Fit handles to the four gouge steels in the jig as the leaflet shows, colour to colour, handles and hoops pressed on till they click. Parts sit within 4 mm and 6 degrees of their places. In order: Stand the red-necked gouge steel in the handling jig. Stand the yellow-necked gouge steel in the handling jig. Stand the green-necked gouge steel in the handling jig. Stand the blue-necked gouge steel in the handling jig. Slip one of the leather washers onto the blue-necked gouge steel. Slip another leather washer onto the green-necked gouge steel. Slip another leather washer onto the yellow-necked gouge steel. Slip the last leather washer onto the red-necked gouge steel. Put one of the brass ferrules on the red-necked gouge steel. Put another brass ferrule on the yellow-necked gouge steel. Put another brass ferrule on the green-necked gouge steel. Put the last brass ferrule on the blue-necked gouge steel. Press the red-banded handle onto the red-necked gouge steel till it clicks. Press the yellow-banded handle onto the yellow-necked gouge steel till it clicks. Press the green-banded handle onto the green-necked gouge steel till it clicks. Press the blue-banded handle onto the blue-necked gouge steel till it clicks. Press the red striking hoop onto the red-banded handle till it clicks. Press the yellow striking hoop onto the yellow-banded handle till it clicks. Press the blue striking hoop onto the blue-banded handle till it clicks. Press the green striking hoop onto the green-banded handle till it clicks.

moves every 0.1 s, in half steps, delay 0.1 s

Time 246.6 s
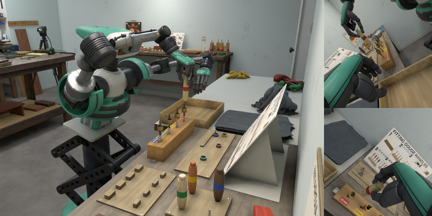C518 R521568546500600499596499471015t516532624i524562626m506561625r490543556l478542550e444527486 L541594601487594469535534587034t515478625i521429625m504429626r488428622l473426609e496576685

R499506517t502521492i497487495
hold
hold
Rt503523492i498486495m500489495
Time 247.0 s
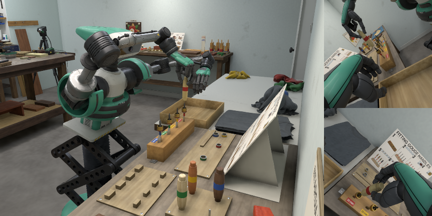C518 R521569549500600500596500471015t515532624i524562625m506561625r490543556l478542550e445527487 L541594600487594469535534587034t515478625i521429625m504429626r488428622l473426609e496576685

R497504501499500497500t503524491
R496510500497500497500
R496516500497500497500
R498524499t503523492
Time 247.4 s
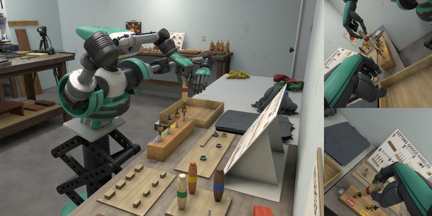C518 R520571549502600498596497471015t515532624i524561625m506561625r490543556l478542550e445527487 L541594600487594469535534587034t515478625i521429625m504429626r488428622l473426609e496576685

R498530499
R500534500
R500532500t503521493i497487496m500490495
R500524500e500500500
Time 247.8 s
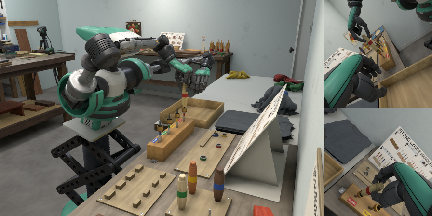C518 R520578549502600498596497471015t515532624i524561625m506561625r490543556l478542550e446529486 L541594600487594469535534587034t515478625i521429625m504429626r488428622l473426609e496576685

R498514499t503520493
Ri497488496m500491496
Rt502520493
hold
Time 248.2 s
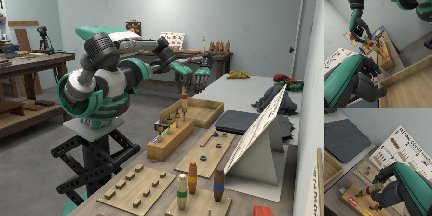C518 R520578549503600498596496471015t516531624i523561626m506561624r490543556l478542550e445529486 L541594600487594469535534587034t515478625i521429625m504429626r488428622l473426609e496576685

Rt502522492
R501506498t503524492m499490496
R501500498t503525491i498487495
R500496500
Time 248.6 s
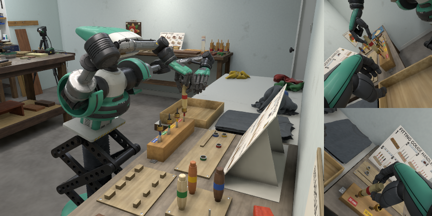C518 R520578549503600498596497471015t515531624i523561626m506561624r490543556l478542550e445529486 L541594600487594469535534587034t515478625i521429625m504429626r488428622l473426609e496576685

Rt503523492
hold
hold
R501494498505500504500t502521492
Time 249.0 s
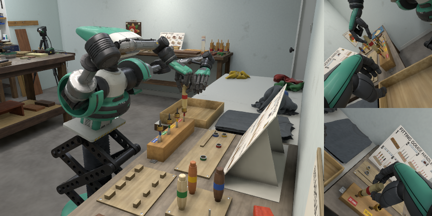C518 R520578549502600498596497471015t515531624i523562626m506561625r490543556l478542550e445529486 L541594600487594469535534587034t515478625i521429625m504429626r488428622l473426609e496576685

R503490497509498508500
R503494497508500508500t502521493i498488496
R500500500
R499506502i498487496
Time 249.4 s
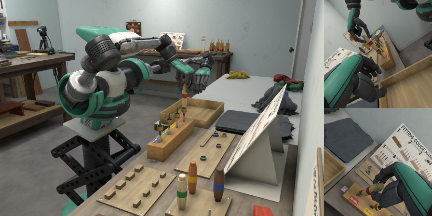C518 R521577548498600503596503471015t515531624i523562626m505561625r490543556l478542550e446530485 L541594600487594469535534587034t515478625i521429625m504429626r488428622l473426609e496576685

R499508502
R500510500
R498508499t502520494i498488496m500491496
R498506499
